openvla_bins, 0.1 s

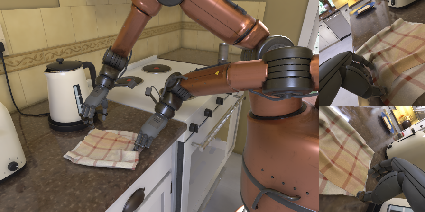R -207 51 784, -6 89 46, -54 36 -77, 44, tips 12 11 104, 18 67 105, 3 67 105, -11 68 102. L -58 120 733, -34 76 56, 42 -41 81, 30, tips 12 -9 104, 13 -68 105, 6 -37 63, -8 -34 56. Camera 1353, 0 -90 -43

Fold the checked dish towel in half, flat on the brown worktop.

128 128 128 128 128 128 140 128 128 128 128 128 128 128 128 128 128 128 128 128 128 128 128 128 128 46 129 121 128 129 135 127 128 128 127 128 128 126
